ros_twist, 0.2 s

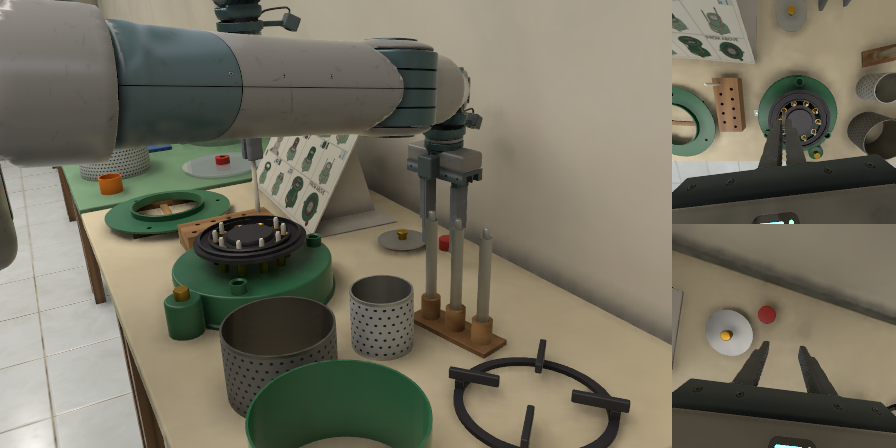R 776 -43 846, 0 0 -100, 0 -100 0, 54. L 515 129 1023, 0 0 -100, 0 -100 0, 7. Base. Camera 58 -743 1274, 54 76 -37, 81 -59 -5

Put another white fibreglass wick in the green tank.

right_twist: {linear: {x: 0.000, y: 0.000, z: 0.000}, angular: {x: 0.00, y: 0.00, z: 0.00}}
right_gripper: {position: 0.054}
left_twist: {linear: {x: 0.001, y: 0.001, z: -0.059}, angular: {x: 0.00, y: 0.00, z: 0.00}}
left_gripper: {position: 0.000}
cmd_vel: {linear: {x: 0.000, y: 0.000}, angular: {z: 0.00}}
